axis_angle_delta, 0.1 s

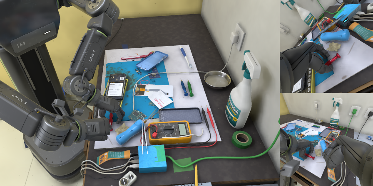R 616 -86 114, -44 37 -82, 64 77 0, 0, tips 18 36 68, 15 37 103, 5 36 63, -8 34 55, -18 32 50. L 556 -2 14, 0 0 -100, -70 -72 0, 29, tips 13 -19 104, 20 -59 105, 5 -61 104, -8 -34 56, -18 -33 50. Camera 1048 -332 707, -51 51 -69, 73 68 -5

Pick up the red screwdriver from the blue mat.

right position: 0.1 0.0 0.0; rotation: -0.55 0.84 0.01 0.1; thumb: 0.0 0.1 0.0; index: 0.0 0.2 0.0; middle: 0.0 0.0 0.0; ring: 0.0 0.0 0.0
left position: 0.0 0.0 -0.6; rotation: 0.93 0.35 -0.06 0.2; gripper: 1.1; thumb: 0.1 -1.3 -0.3; index: 0.0 0.5 -0.1; middle: 0.0 0.5 -0.1; ring: 0.0 0.0 -0.3; little: 0.1 0.0 -0.2
